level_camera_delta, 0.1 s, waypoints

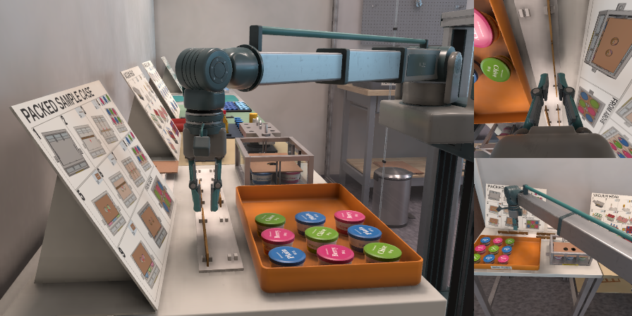R -54 261 743, 0 100 1, -100 0 -6, 16. Camera 328, 0 24 97, 100 0 0

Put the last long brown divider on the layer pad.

R496512490499494499500
